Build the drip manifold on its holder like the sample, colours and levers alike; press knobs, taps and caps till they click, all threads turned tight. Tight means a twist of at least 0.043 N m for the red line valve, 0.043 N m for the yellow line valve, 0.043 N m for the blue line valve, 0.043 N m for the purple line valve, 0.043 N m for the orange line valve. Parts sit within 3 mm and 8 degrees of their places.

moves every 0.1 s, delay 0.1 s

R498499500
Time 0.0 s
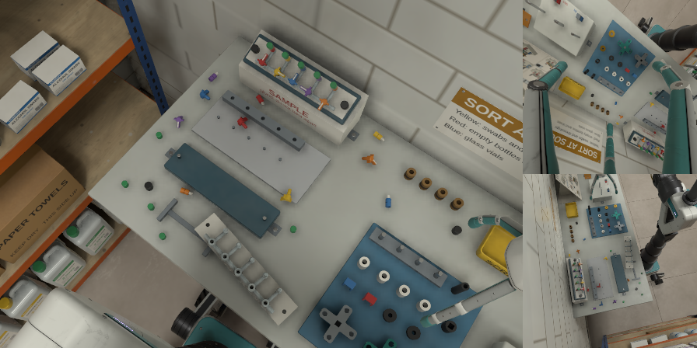C567 R583668277500600500415500552175t500404700i583548700m417548700e591592189

R498499500500486500500t500506500i495497500m505497500
R498499500500465500500t500512500i490494500m510494500
R498499500500446500500t500512500i490494500m510494500
R498499500500435500500t500511500i491495500m509495500
R499498500500431500500t500511500i490495500m510495500e509521497
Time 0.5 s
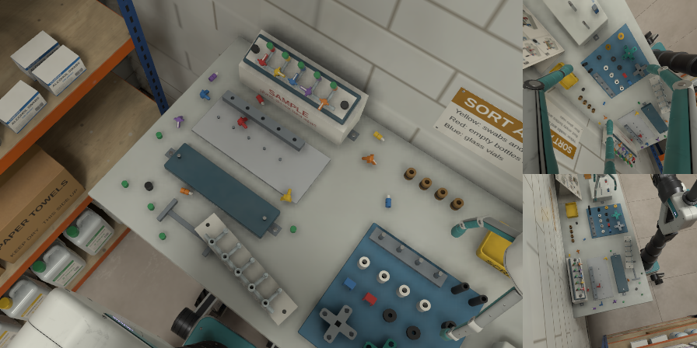C567 R583668277500600500400500505152t500418700i572541700m428541700e592595189

R498498499500430500500t500511500i490495500m510495500
R498498500500430500500t500511500i491495500m509495500
R498499500501430500500t500511500i491494500m509494500
R498499500501430499500t500511500i491494500m509494500
R498499500501431499500t500511500i490494500m510494500
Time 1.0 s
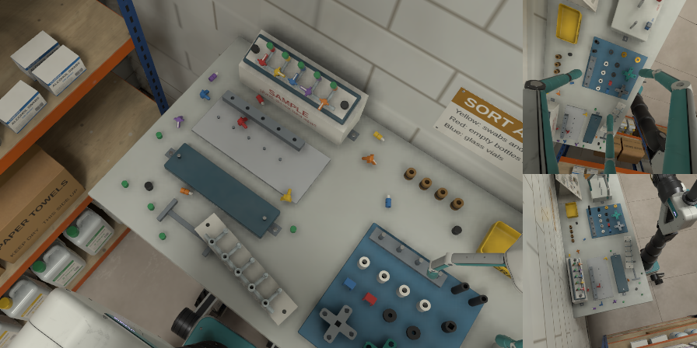C567 R583668277500600500442500419117t500436700i556532700m444532700e595600189

R498499499500444499500t500511500i490495500m510494500e505514498
R498499500500466500500t500511500i490494500m510494500
Rt500511500i490494500m510494500
Rt500512500i490494500m510494500
R499498500500499500500t500512500i490494500m510494500
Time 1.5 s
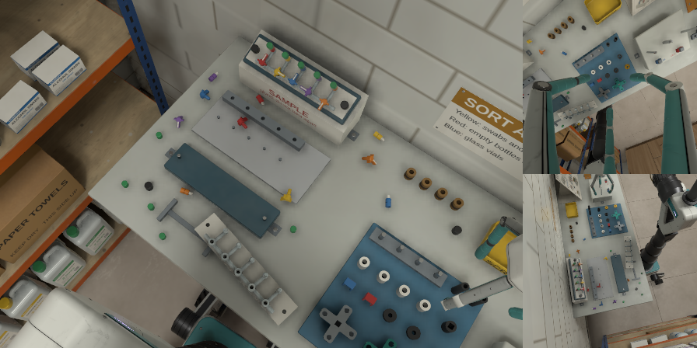C567 R583668277500600500488500401081t500454700i541523700m459523700e596602190

Rt500512500i490494500m511494500
Rt500512500i489494500m511494500
Rt500513500i489494500m511494500
R498500499t500513500i489494500m511494500
R499501498500499500500t500506500i490494500m510494500
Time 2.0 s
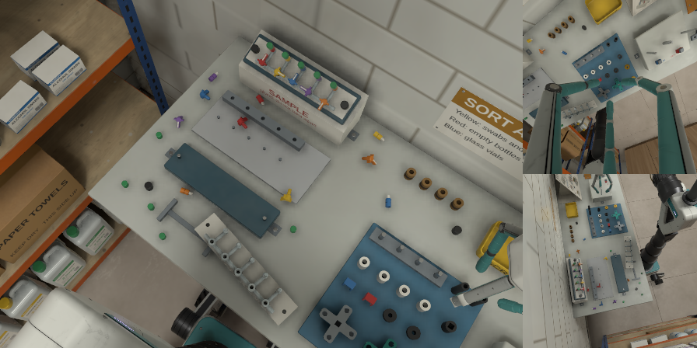C567 R584668277500600500488500401042t500475700i525514700m476514700e596602190

R500503496501497501500t500505500i495497500m505497500
R502506495502496501500t500503499i498499499m502499499e501517488
R502510493502494502500t500508498i494496498m506496498e501520485
R502514492503493503500t500501500i498499500m501499500e500523483
R501517492503491504500t500498501e501529482
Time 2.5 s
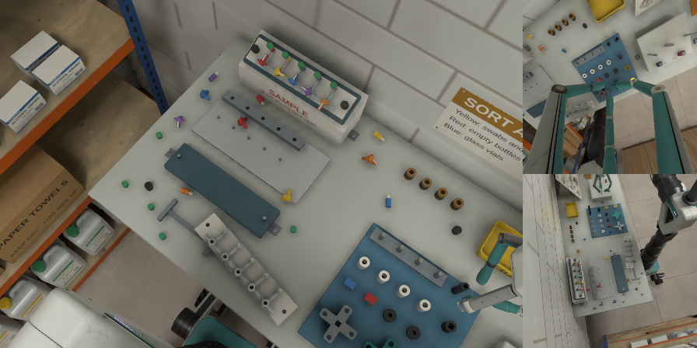C567 R585672275497600502494502400023t500483698i516509699m484509699e596607186

R501521493504489504500e501534482
R499524494505486505500m499501500e501538483
R495528497506484505500e502545485
R491531500507481506500e502549486
R486534505508478506500e503554491
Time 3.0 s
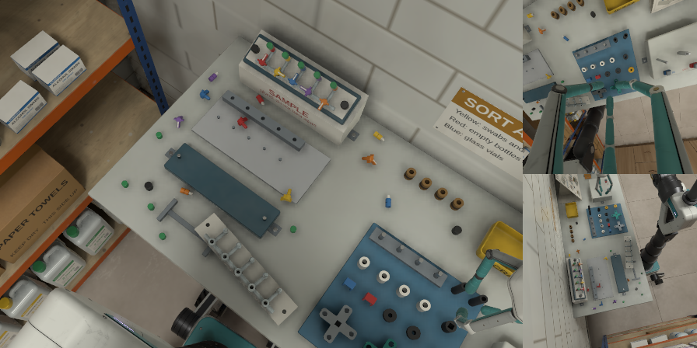C567 R584682273489599508513509401028t500479700i517510700m482510699e596620179

R480535510509475507500
R474536516510471506500e506563506
R467535523512468506500e506567513
R460534531514465505500e507567523
R452533538515461505500e507557530
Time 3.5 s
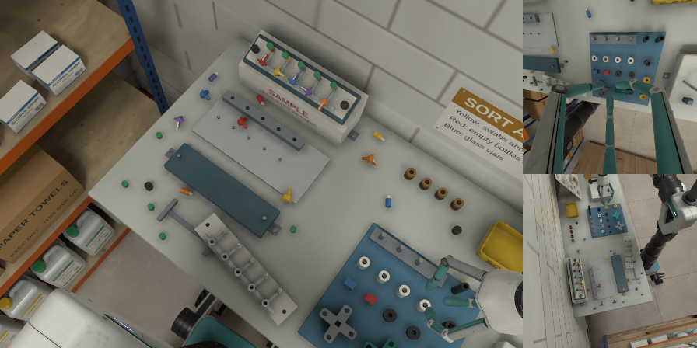C567 R573697279475596515550526417028t500479700i517510700m482510699e598646182

R446529540516459503500e506546535
R439524541517457502500e506540541
R434520541518455500500e506534547
R431516540518452499500e506528554
R428513537519450497500e505522559
